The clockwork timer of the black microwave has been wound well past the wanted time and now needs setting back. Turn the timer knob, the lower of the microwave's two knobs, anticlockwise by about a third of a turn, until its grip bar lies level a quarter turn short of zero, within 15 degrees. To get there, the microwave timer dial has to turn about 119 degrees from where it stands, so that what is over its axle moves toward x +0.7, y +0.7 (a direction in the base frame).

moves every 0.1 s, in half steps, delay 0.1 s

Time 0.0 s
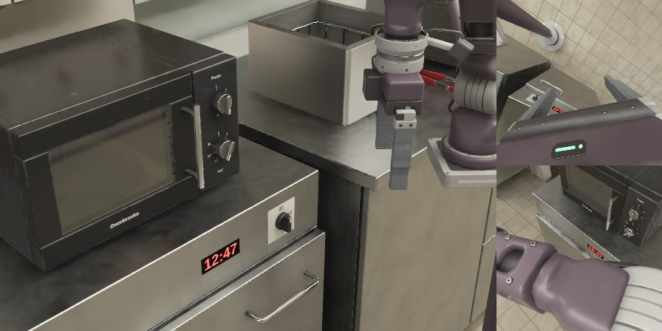C530 R547629475500600500499500400110e583555525

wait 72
R490512521512490499460
R480524539526480497460
R473530549534474497460
R473530549534474497460
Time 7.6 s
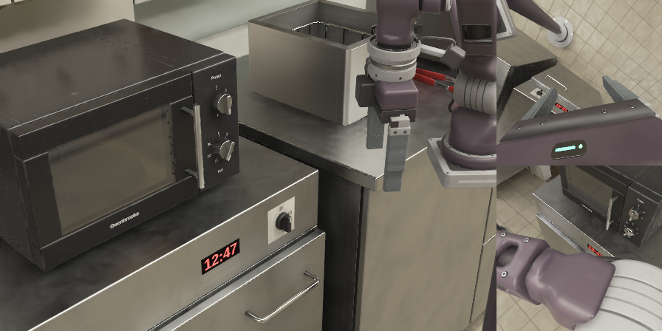C530 R544632480501599511508511401091e581556523

R474530550532474497460
R472528551534476497468
R472528551534476497500
R471528549532474497500
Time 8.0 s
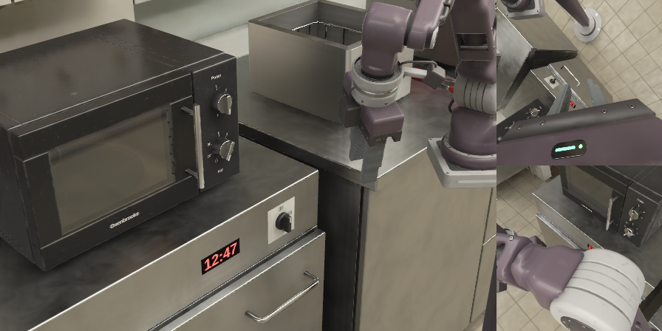C530 R539638490499594534526533409038e576560517

R470526549532474497500
R469524547532476497500
R471524547535476499500
R471524547535474499500
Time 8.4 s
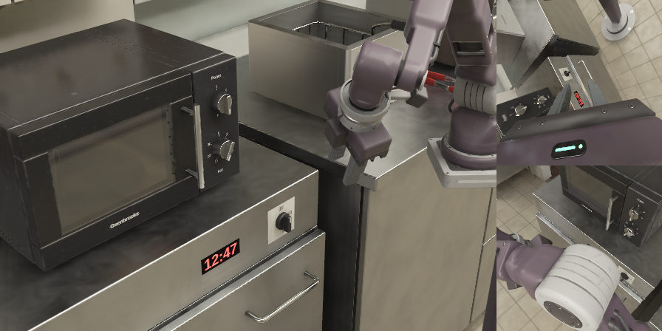C530 R532644501493582556544553428038e571566511

R469524545532474497500
R469524545532474497500
R467524546532474497500
R469522545532474497500
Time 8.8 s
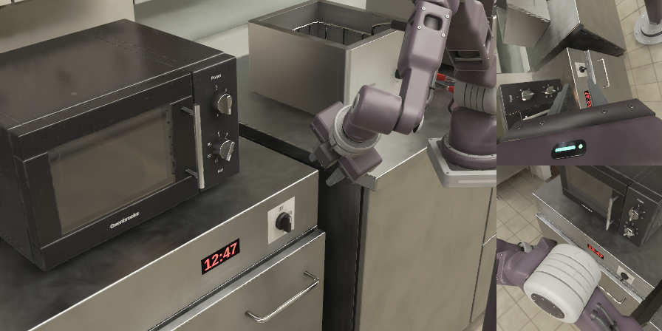C530 R525650511482568572556567451038e568570506

R469522545532474497500
R468522543532474497500
R466522544532474497500
R466520544532474497500
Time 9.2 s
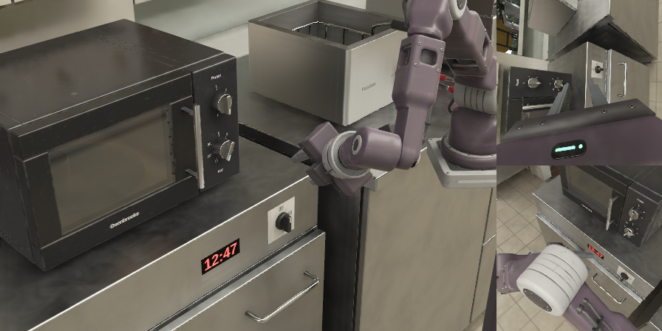C530 R518654520470550581564573479038e564576502

R466520542532474497500
R466518540532474497500
R466518542532476497500
R466518542530476498500
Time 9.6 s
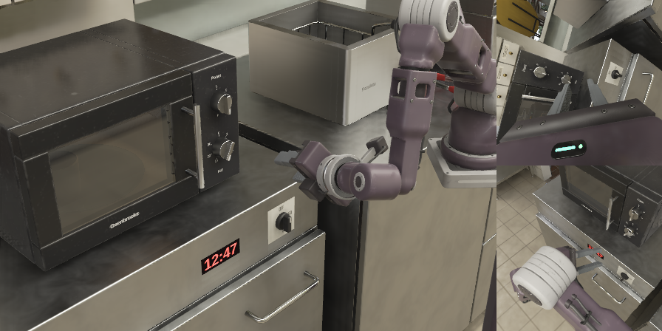C530 R511658529456531584567573508038e561583498

R464518540530474498500
R464516540532474497500
R464514540532474497500
R461514539532474495500
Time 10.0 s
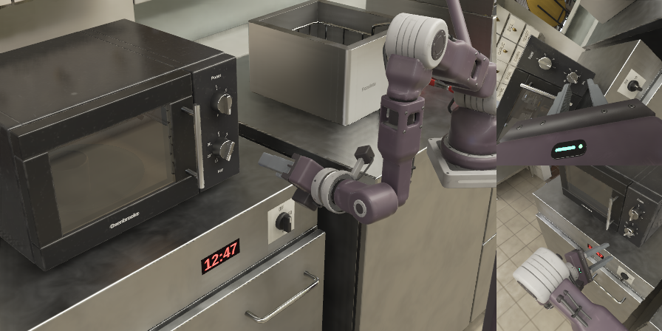C530 R505661536443515581565568533038e557589496

R459510539532474495500
R463506536528476496500
R476502523518484498500
hold
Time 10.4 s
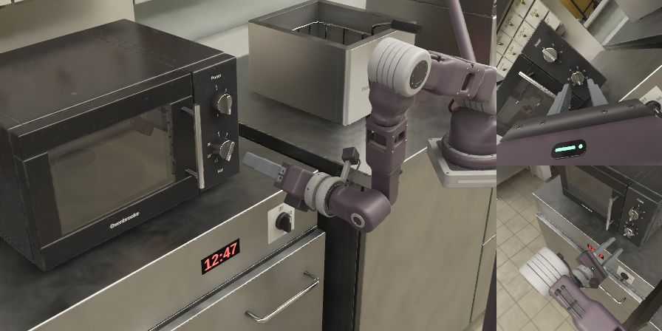C530 R497663544430501572559557557038e551598494

R498500500
hold
hold
hold
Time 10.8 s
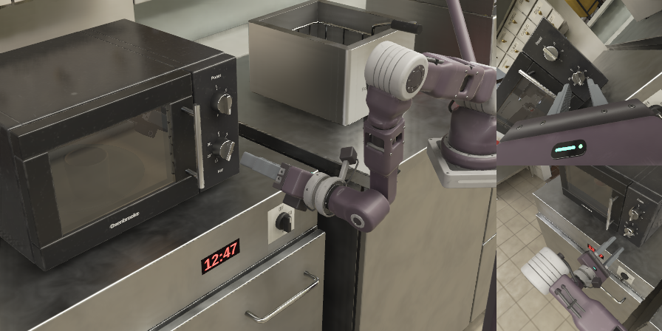C530 R496663544429500571559556558038e550600494

hold
hold
hold
hold
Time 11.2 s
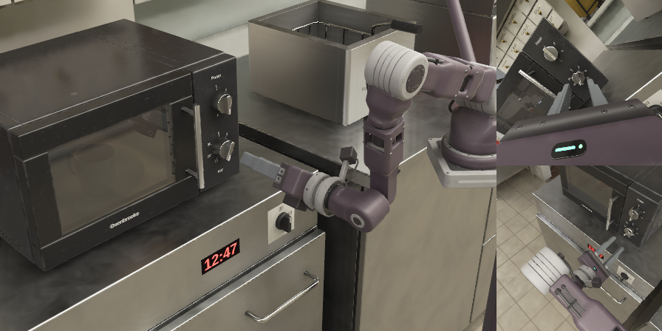C530 R496663544429500571559556558038e550600494

hold
hold
hold
hold
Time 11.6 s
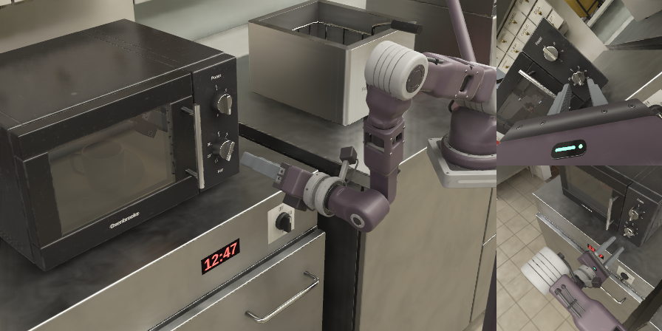C530 R496663544429500571559556558038e550600494

hold
hold
hold
hold
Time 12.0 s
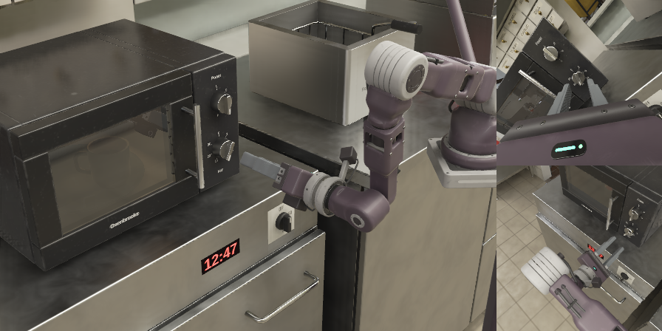C530 R496663544429500571559556558038e550600494

hold
hold
hold
hold
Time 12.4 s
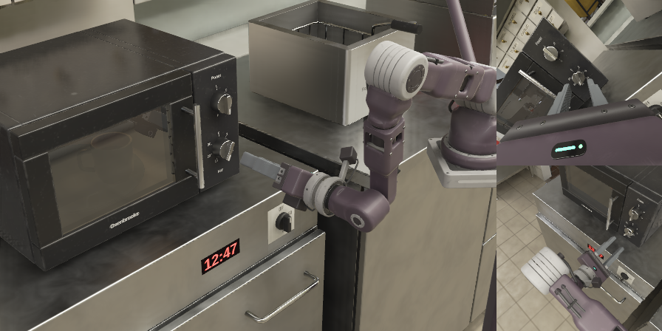C530 R496663544429500571559556558038e550600494

hold
hold
hold
hold
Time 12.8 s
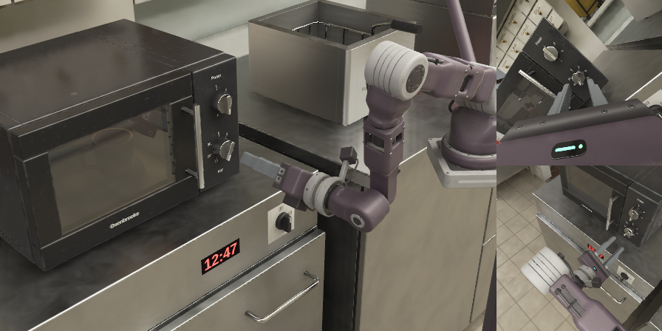C530 R496663544429500571559556558038e550600494

hold
hold
hold
hold
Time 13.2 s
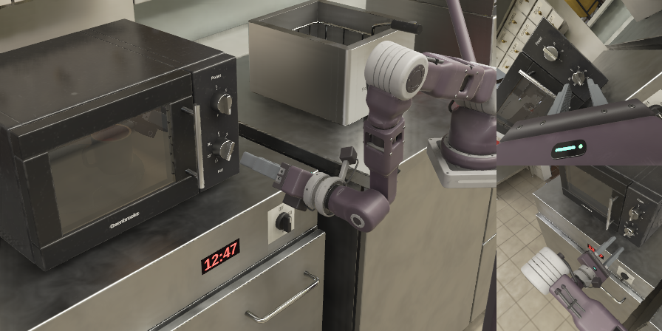C530 R496663544429500571559556558038e550600494

hold
hold
hold
hold
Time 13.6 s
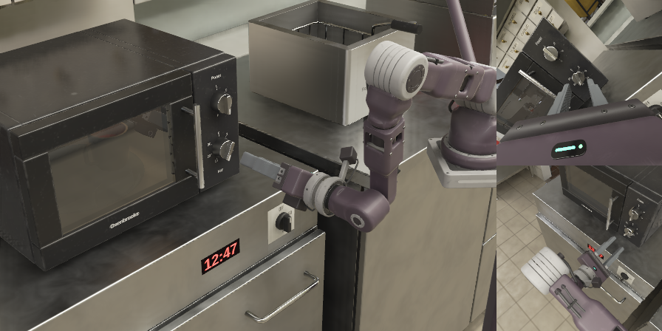C530 R496663544429500571559556558038e550600494

hold
hold
hold
hold
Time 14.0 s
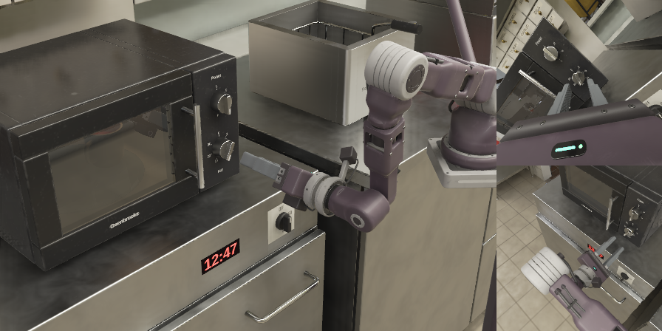C530 R496663544429500571559556558038e550600494

hold
hold
hold
hold
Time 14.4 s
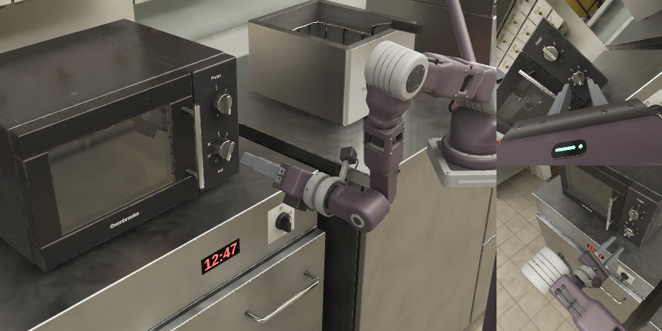C530 R496663544429500571559556558038e550600494

hold
hold
hold
hold
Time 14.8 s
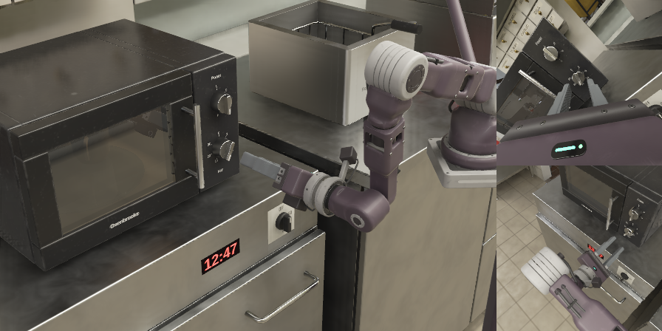C530 R496663544429500571559556558038e550600494

hold
hold
hold
hold
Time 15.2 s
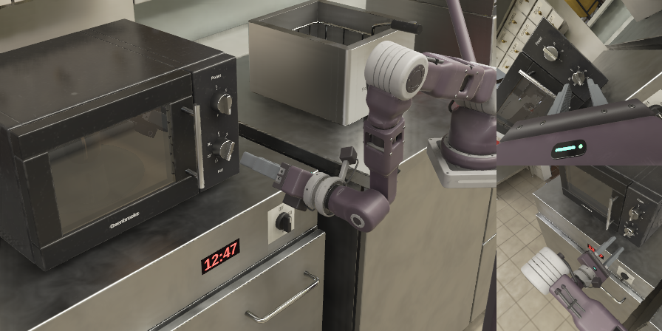C530 R496663544429500571559556558038e550600494

hold
hold
R479498519509500492500
R459498537516500487500
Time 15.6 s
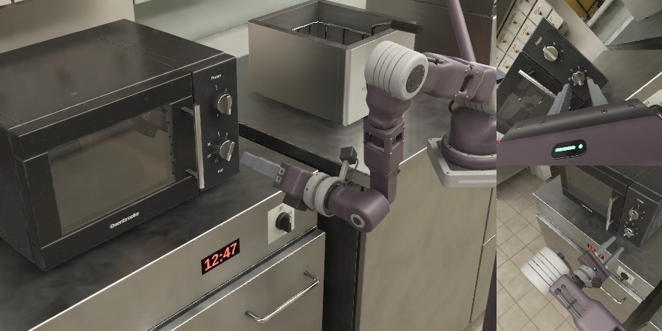C530 R495663545429500571560554559038e550600495

R452498545516500487500
R459498539512500487500
R471498529
R481500518502498498462
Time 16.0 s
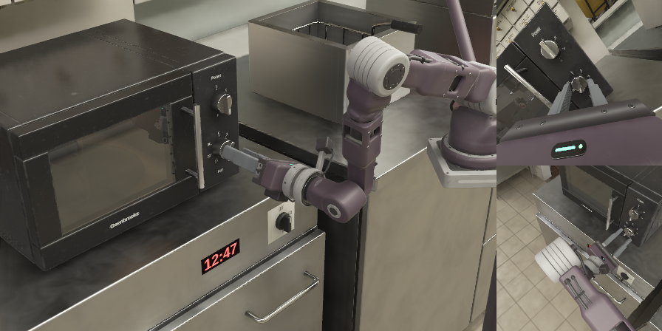C530 R487662553430500571564544563038e545600500

R490500510
hold
R498500502
hold
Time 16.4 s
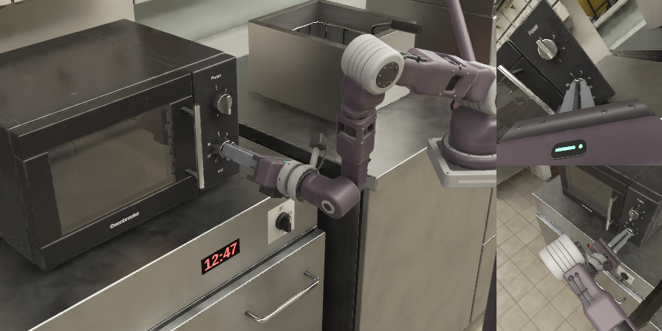C530 R485662555429500571564544564009e543600502

hold
hold
hold
hold
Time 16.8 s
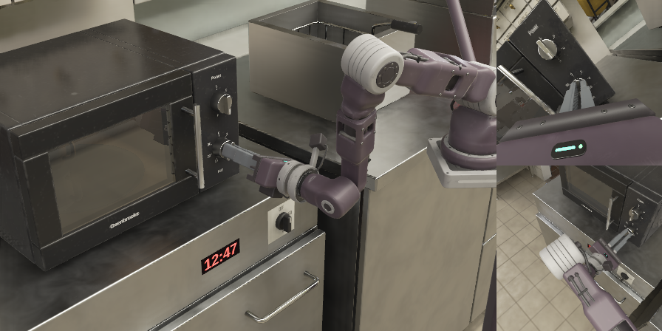C530 R485662555429500571564544564009e543600502

hold
R500500500532500469500
R500500500563500438500
R500500500578500422500
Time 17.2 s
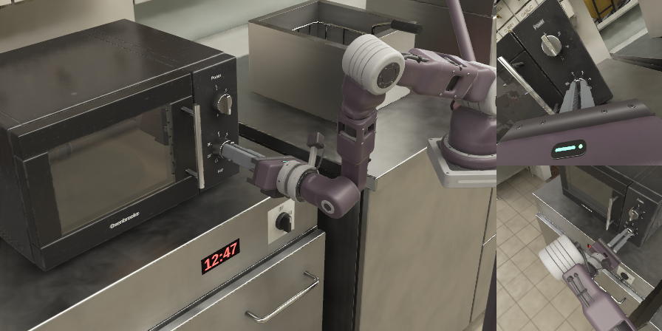C530 R485662555429500571569525568009e543600502

R500500500580500422500
R500500500579500420500
R500500502580500422500
R500500502580500422500
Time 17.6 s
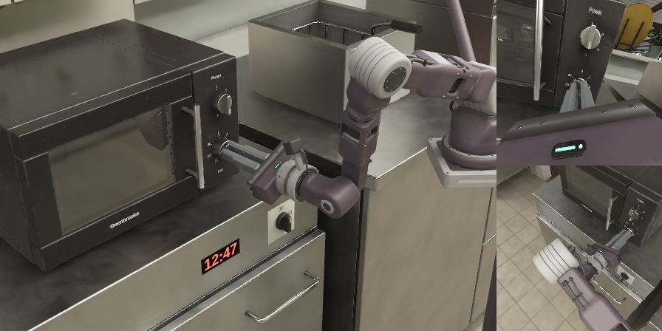C530 R485663554430500571561449561009e545600499

R500500502580498422500
R500500502581498420500
R500500502576498425500
R500500502549498453500
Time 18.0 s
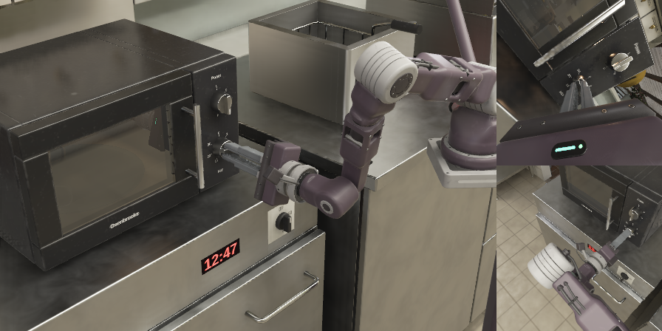C530 R485663554430500571511401511009e548602496

hold
hold
hold
hold
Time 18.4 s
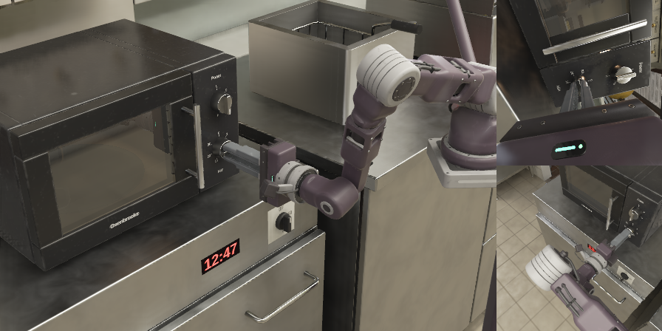C530 R485663554430500571502400502009e548602496

R500498502500500500530
hold
hold
hold
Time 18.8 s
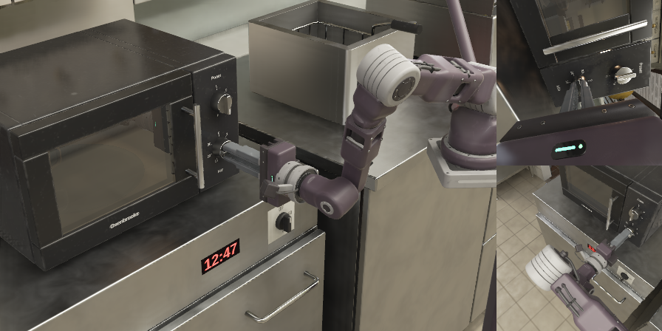C530 R485663554430500571502400502009e548602496

hold
hold
R502500500
R514500487
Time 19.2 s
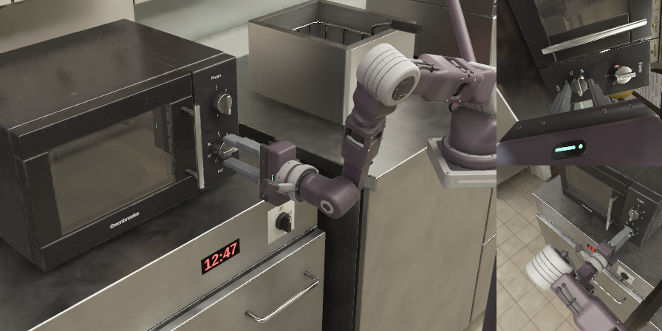C530 R485662555430500571502400502039e548602496

R530500469
R552500446
R569500430e541490471
R570502432e524488487
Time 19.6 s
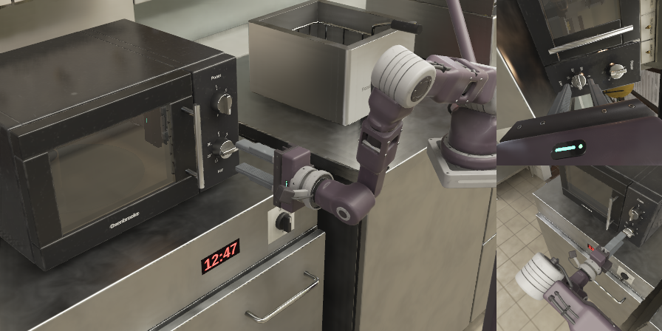C530 R493662547429500571502400502039e553601492

R556500445e511492494
R534500466e509498494
R513500485500500502500
R504500497
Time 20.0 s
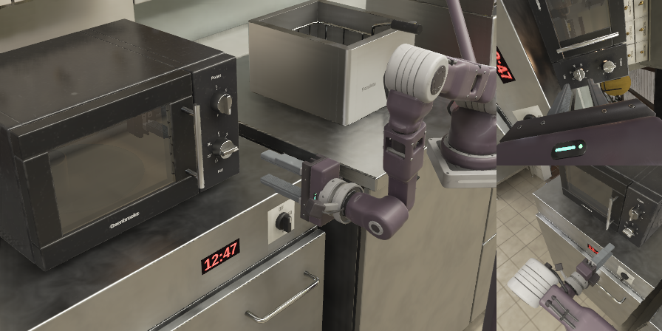C530 R503663537429500571502400503039e557599489

hold
hold
hold
hold
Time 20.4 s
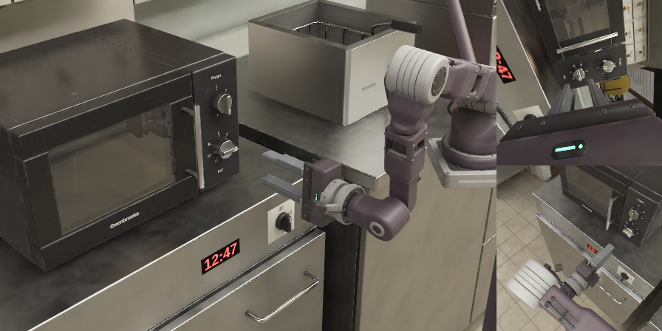C530 R503663537429500571503400502039e557599489

hold
hold
hold
hold
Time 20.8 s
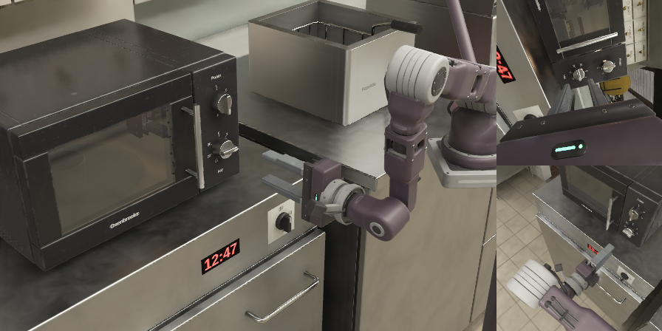C530 R503663537429500571503400502039e557599489

hold
hold
hold
hold
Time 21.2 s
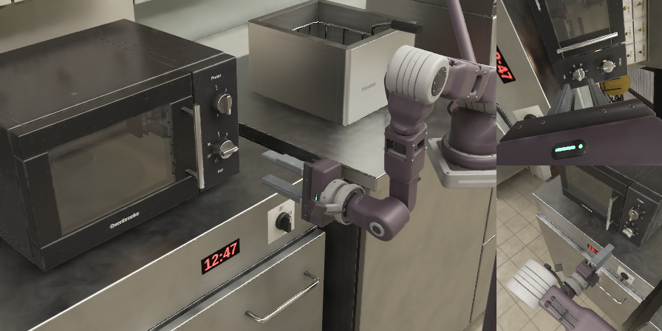C530 R503663537429500571503400502039e557599489

hold
hold
hold
hold
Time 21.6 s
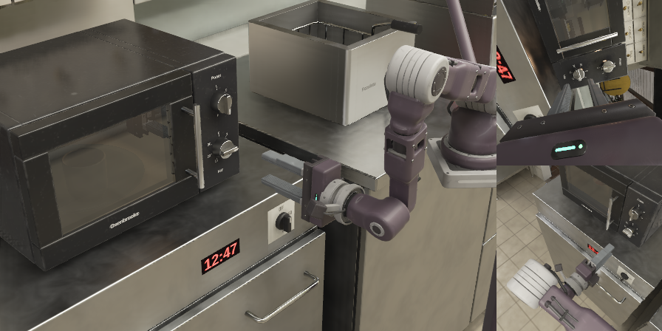C530 R503663537429500571503400502039e557599489

hold
hold
hold
hold
